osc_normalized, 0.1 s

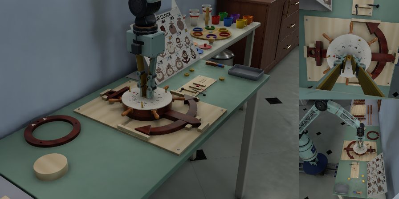R 893 -35 78, 0 0 -100, -100 6 0, 20. Base. Camera 175 898 657, 53 -71 -46, -80 -60 -1

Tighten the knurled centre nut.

[0.000, 0.000, 0.000, 0.000, 0.000, -0.238, 0.82, 0.000, 0.000, 0.000]
